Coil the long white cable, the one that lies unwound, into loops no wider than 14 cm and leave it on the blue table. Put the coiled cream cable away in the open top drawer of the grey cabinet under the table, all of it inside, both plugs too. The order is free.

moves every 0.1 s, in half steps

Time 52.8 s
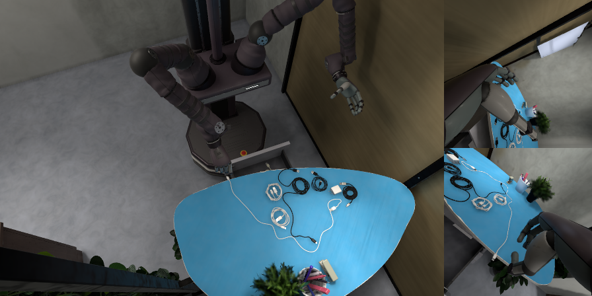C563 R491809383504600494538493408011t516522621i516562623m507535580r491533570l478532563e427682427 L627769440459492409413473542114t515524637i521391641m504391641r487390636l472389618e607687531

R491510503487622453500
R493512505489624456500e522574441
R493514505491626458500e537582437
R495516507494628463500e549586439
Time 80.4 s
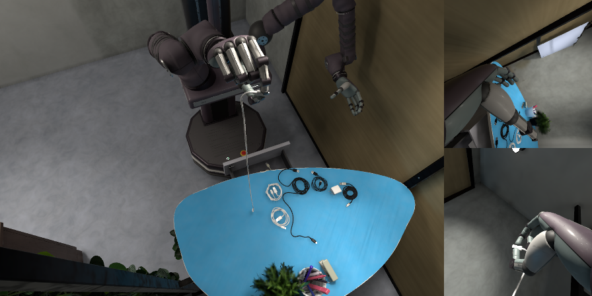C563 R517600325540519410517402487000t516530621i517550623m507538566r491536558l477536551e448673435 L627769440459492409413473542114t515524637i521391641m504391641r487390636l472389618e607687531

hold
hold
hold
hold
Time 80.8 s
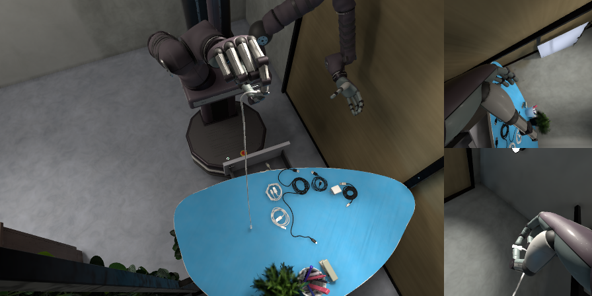C563 R517600325540519410517402487000t516530621i517550623m507538566r491536558l477536551e448673435 L627769440459492409413473542114t515524637i521391641m504391641r487390636l472389618e607687531

hold
hold
hold
Ri502488492
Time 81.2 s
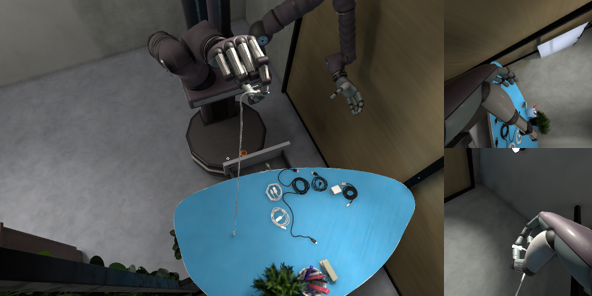C563 R517600325540519410517402487000t516530621i517550623m507538566r491536558l477536551e448673435 L627769440459492409413473542114t515524637i521391641m504391641r487390636l472389618e607687531

hold
hold
Rt504510496i494492495
hold
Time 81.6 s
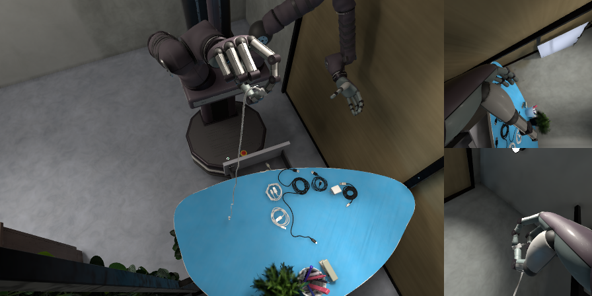C563 R517600325540519410517402487000t513531621i524548622m507538566r491536558l477536551e448673435 L627769440459492409413473542114t515524637i521391641m504391641r487390636l472389618e607687531

hold
Rt505509496i499488492
hold
hold
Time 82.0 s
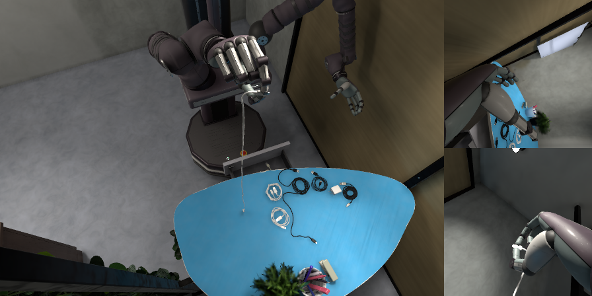C563 R517600325540519410517402487000t517531621i517550623m507538566r491536558l477536551e448673435 L627769440459492409413473542114t515524637i521391641m504391641r487390636l472389618e607687531

Rt501510496i502488493
hold
hold
hold
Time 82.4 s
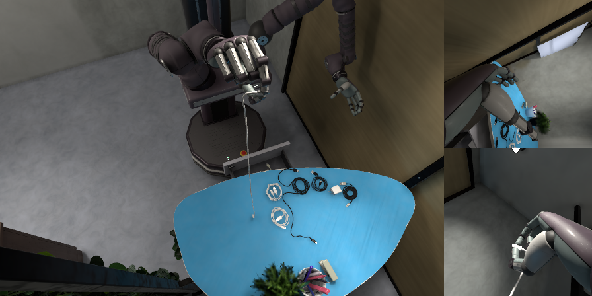C563 R517600325540519410517402487000t518530621i517550623m507538566r491536558l477536551e448673435 L627769440459492409413473542114t515524637i521391641m504391641r487390636l472389618e607687531

hold
hold
hold
hold
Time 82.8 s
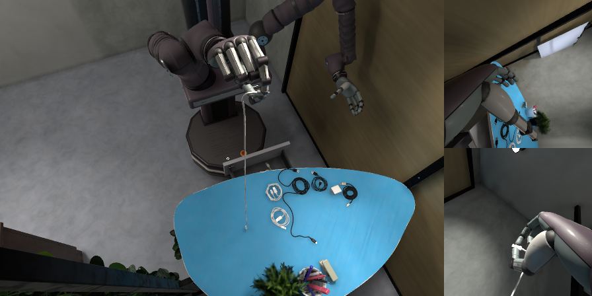C563 R517600325540519410517402487000t518530621i517550623m507538566r491536558l477536551e448673435 L627769440459492409413473542114t515524637i521391641m504391641r487390636l472389618e607687531

hold
hold
hold
hold
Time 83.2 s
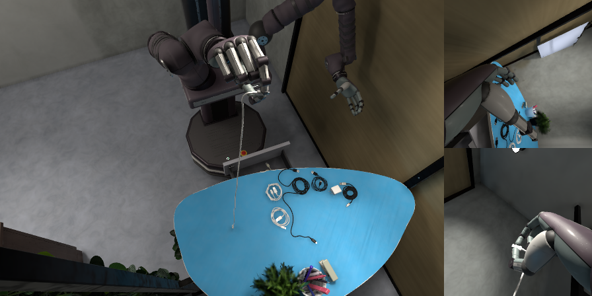C563 R517600325540519410517402487000t518530621i517550623m507538566r491536558l477536551e448673435 L627769440459492409413473542114t515524637i521391641m504391641r487390636l472389618e607687531

hold
hold
hold
hold
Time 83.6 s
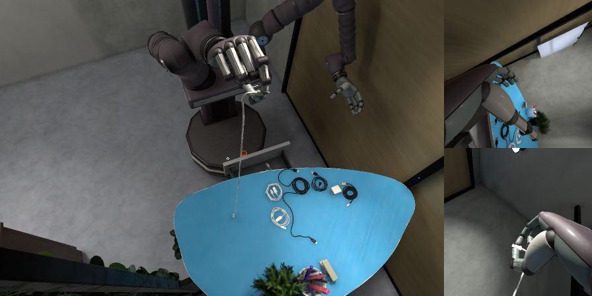C563 R517600325540519410517402487000t518530621i517550623m507538566r491536558l477536551e448673435 L627769440459492409413473542114t515524637i521391641m504391641r487390636l472389618e607687531

hold
hold
hold
hold
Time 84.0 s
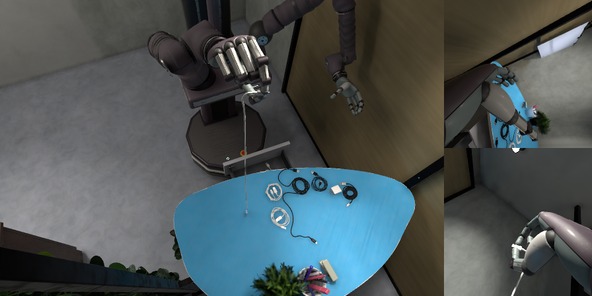C563 R517600325540519410517402487000t518530621i517550623m507538566r491536558l477536551e448673435 L627769440459492409413473542114t515524637i521391641m504391641r487390636l472389618e607687531

hold
hold
Rt499510496
hold
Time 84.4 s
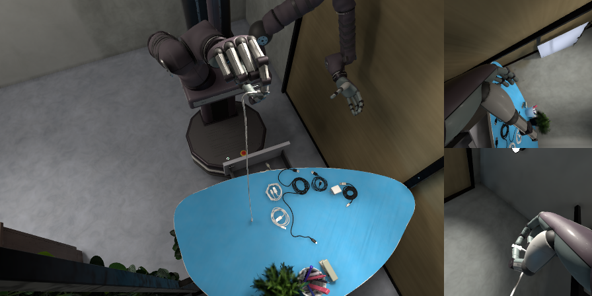C563 R517600325540519410517402487000t517530621i517550623m507538566r491536558l477536551e448673435 L627769440459492409413473542114t515524637i521391641m504391641r487390636l472389618e607687531

hold
hold
hold
hold
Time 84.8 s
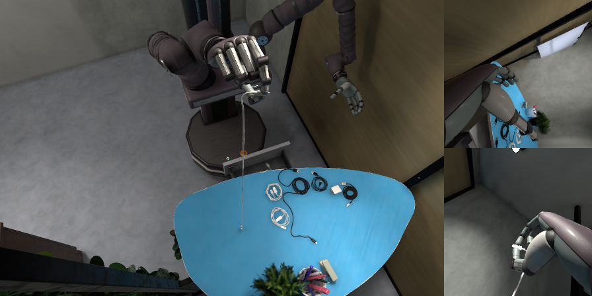C563 R517600325540519410517402487000t516530621i517550623m507538566r491536558l477536551e448673435 L627769440459492409413473542114t515524637i521391641m504391641r487390636l472389618e607687531

hold
hold
hold
hold
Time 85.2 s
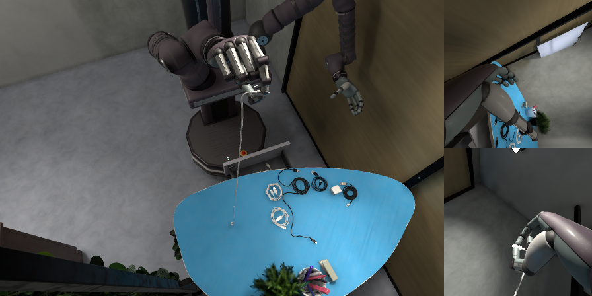C563 R517600325540519410517402487000t516530621i517550623m507538566r491536558l477536551e448673435 L627769440459492409413473542114t515524637i521391641m504391641r487390636l472389618e607687531

hold
hold
hold
hold
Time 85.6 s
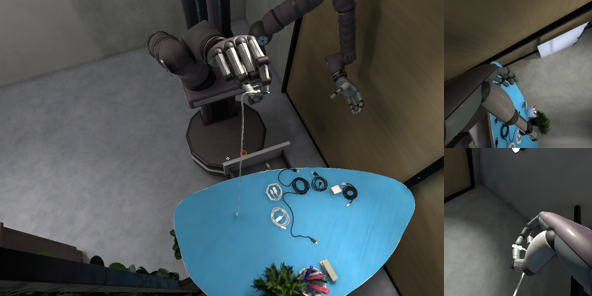C563 R517600325540519410517402487000t516530621i517550623m507538566r491536558l477536551e448673435 L627769440459492409413473542114t515524637i521391641m504391641r487390636l472389618e607687531

hold
hold
hold
hold
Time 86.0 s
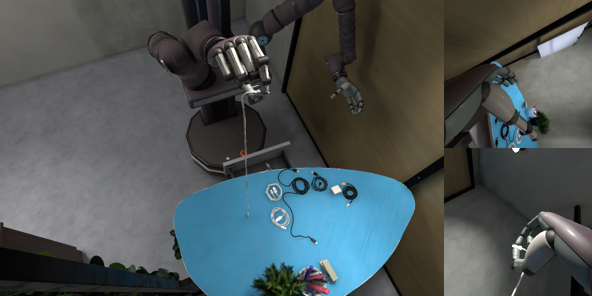C563 R517600325540519410517402487000t516530621i517550623m507538566r491536558l477536551e448673435 L627769440459492409413473542114t515524637i521391641m504391641r487390636l472389618e607687531

hold
hold
hold
hold
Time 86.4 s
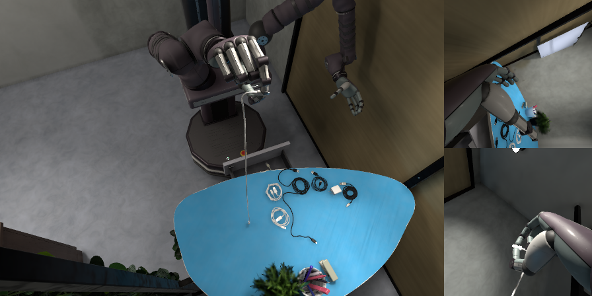C563 R517600325540519410517402487000t516530621i517550623m507538566r491536558l477536551e448673435 L627769440459492409413473542114t515524637i521391641m504391641r487390636l472389618e607687531

hold
hold
hold
hold
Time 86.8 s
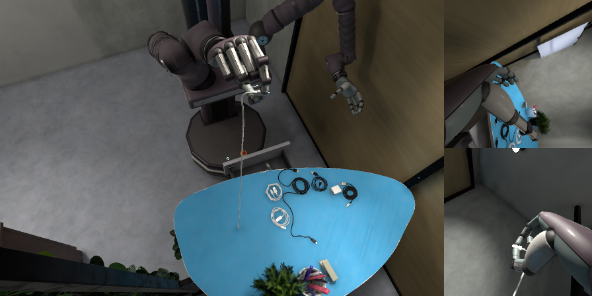C563 R517600325540519410517402487000t516530621i517550623m507538566r491536558l477536551e448673435 L627769440459492409413473542114t515524637i521391641m504391641r487390636l472389618e607687531

hold
hold
R496518501505498505500
R497538506512498512500
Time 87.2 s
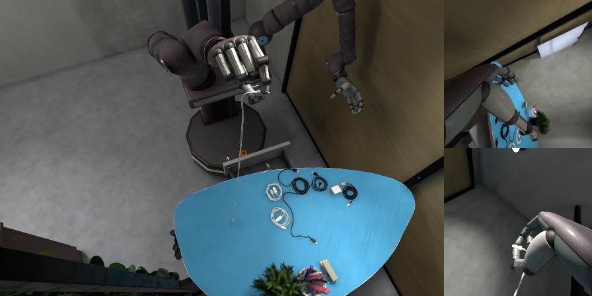C563 R518601325540519410518402487000t516530621i517550623m507538566r491536558l477536551e447672435 L627769440459492409413473542114t515524637i521391641m504391641r487390636l472389618e607687531

R494560525519496521500
R490570551525496531500
R486572583528494537500e426454571
R482568607530492539500
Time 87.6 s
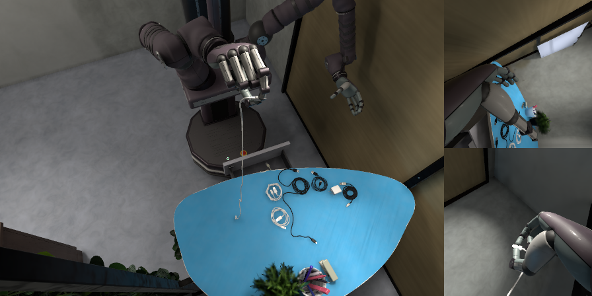C563 R517612331538535414531408476000t516530621i517550623m507538566r491536558l477536551e438667443 L627769440459492409413473542114t515524637i521391641m504391641r487390636l472389618e607687531

R484566621530492539500
R486566625528494539500
R485568627524496538500
R484570625522496536500
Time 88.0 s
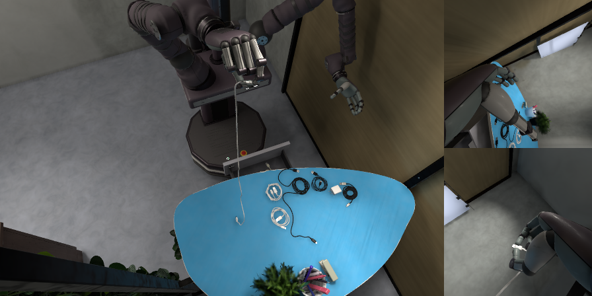C563 R515624351531555422551421464000t516530621i517550623m507538566r491536558l477536551e428660458 L627769440459492409413473542114t515524637i521391641m504391641r487390636l472389618e607687531

R471574615521500534500
R457578602523504534500
R434580582523510532500
R413578561525516531500
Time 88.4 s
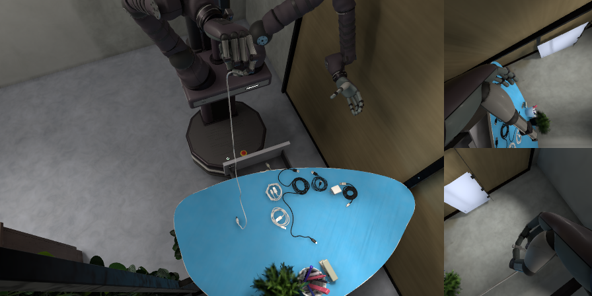C563 R509637368518568429563437455000t516530621i517550623m507538566r491536558l477536551e422656474 L627769440459492409413473542114t515524637i521391641m504391641r487390636l472389618e607687531

R395578537528522527500
R385576522530524525500
R382578503531526521500
R382578489531526519500
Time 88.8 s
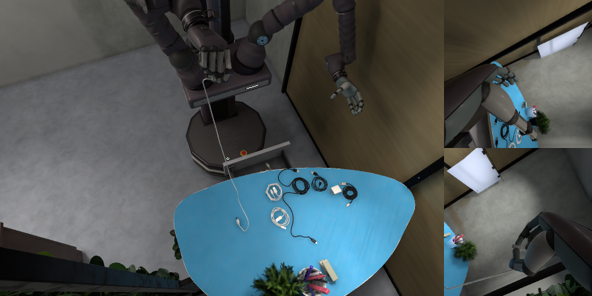C563 R491650373500580440564454439000t516530621i517550623m507538566r491536558l477536551e419655485 L627769440459492409413473542114t515524637i521391641m504391641r487390636l472389618e607687531

R385578473525524518500
R387578461522522516500
R393580448514520512500
R399582437507520509500
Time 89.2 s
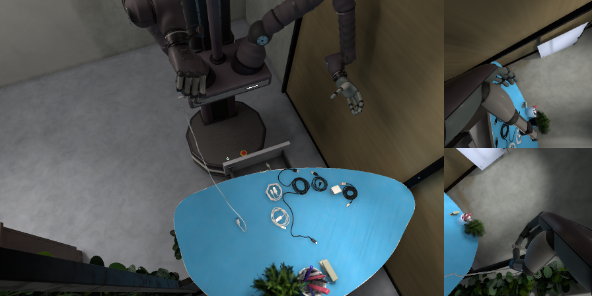C563 R472664369486586451559468426000t516530621i517550623m507538566r491536558l477536551e418655486 L627769440459492409413473542114t515524637i521391641m504391641r487390636l472389618e607687531

R407582424497518508500
R417584415491516507500t501510497i503487492
R428584407485512504500
R439584401482508501500
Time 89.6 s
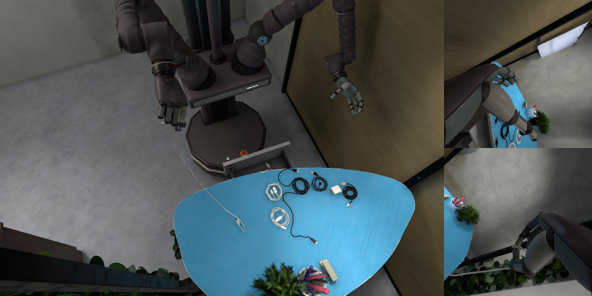C563 R458677355478584451553468422000t516530622i517550623m507538566r491536558l477536551e418656484 L627769440459492409413473542114t515524637i521391641m504391641r487390636l472389618e607687531

R452584395480506499500
R466586389480502499500
R480584387482500497500
R491584385485498495500
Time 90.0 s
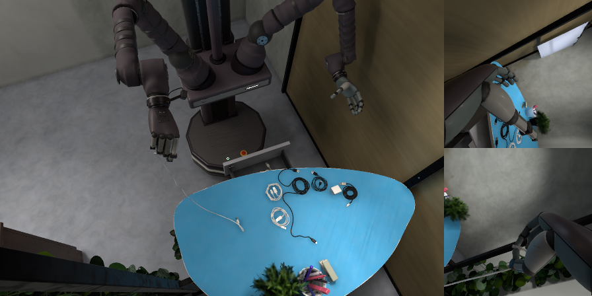C563 R452691337477579443551460424000t516530622i517550623m507538566r491536558l477536551e417658473 L627769440459492409413473542114t515524637i521391641m504391641r487390636l472389618e607687531

R503582385487496492500
R513580385489494490500
R527580387492492489500
R540578391494490489500
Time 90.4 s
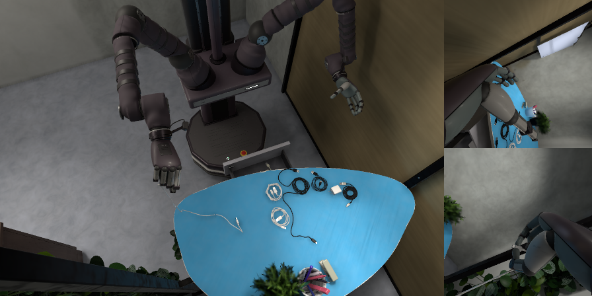C563 R454704318482576438552454428000t516530622i517550623m507538566r491536558l477536551e417664456 L627769439459492409413473541114t515524637i521391641m504391641r487390636l472389618e607687531

R553578397496486487500
R566578405500484488500
R577578415502480488500
R587576425504478490500e494616386
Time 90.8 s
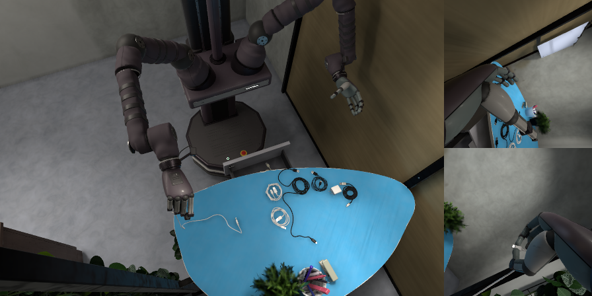C563 R465717302492577437555450433000t516530622i517550623m507538566r491536558l477536551e416677436 L627769439459492409413473541114t515524637i521391641m504391641r487390636l472389618e607687531

R596576437503474494500e498626390
R601574450504470499500e509632398
R608572471505464507500e519630410
R615568492506456513500e529624424
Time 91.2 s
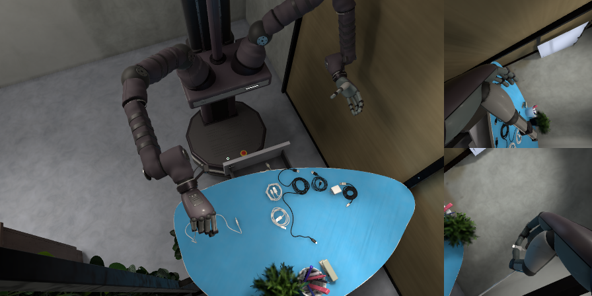C563 R482729293503579439565452441000t516530622i517550623m507538566r491536558l477536551e417697420 L627769439459492409413473541114t515524637i521391641m504391641r487390636l472389618e607687531

R616558523505450521500e532600440
R611552551506444527500
R603544578505438531500
R591542598506432535500
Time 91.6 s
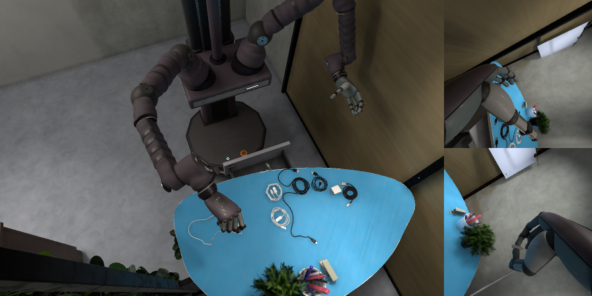C563 R501739298509582444585464461000t516530622i517550623m507538566r491536558l477536551e421710412 L627769439459492409413473542114t515524637i521391641m504391641r487390636l472389618e607687531

R575540614506428539500
R557540623503424541500
R536538626501420543500
R516540624501418543500
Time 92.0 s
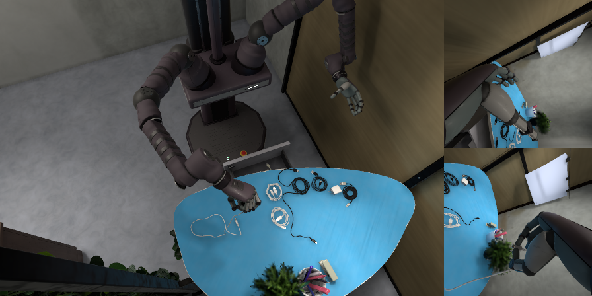C563 R512746317512586450599486499000t516530622i517550623m507538566r491536558l477536551e422712411 L627769440459492409413473542114t515524637i521391641m504391641r487390636l472389618e607687531

R496538623499418542500
R481538618497418544500t501511495i502489493
R463536614497418544500
R448536605497420544500
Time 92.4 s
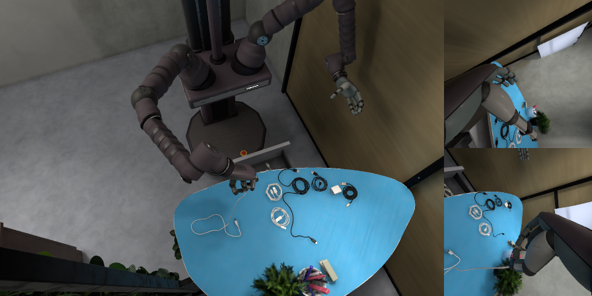C563 R511752336513588454590510543000t516530621i517550623m507538566r491536558l477536551e420712412 L627769440459492409413473542114t515524637i521391641m504391641r487390636l472389618e607687531

R433536596495420544500
R427534585495424542500
R442526559497444532500
R464514535
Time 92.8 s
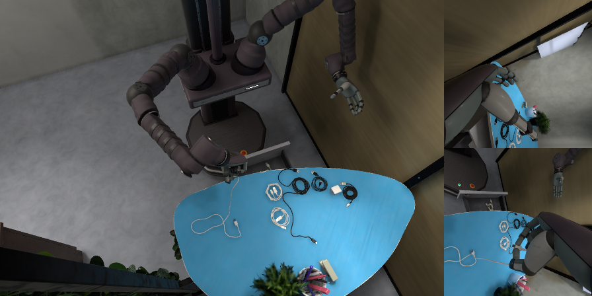C563 R501758350512589456560528574000t516530621i517550623m507538566r491536558l477536551e417709414 L627769440459492409413473542114t515524637i521391641m504391641r487390636l472389618e607687531

hold
hold
hold
hold
